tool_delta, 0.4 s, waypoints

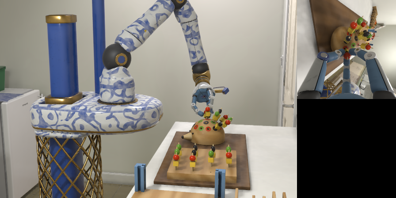R 221 407 1686, 0 56 -83, -54 -69 -47, 14, tips 0 -13 146, 13 8 146, -15 9 146. Base. Camera 503, 0 20 98, 100 1 0

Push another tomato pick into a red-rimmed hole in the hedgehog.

R499499510500500500486t500506497i496498498m508495496 B500500500
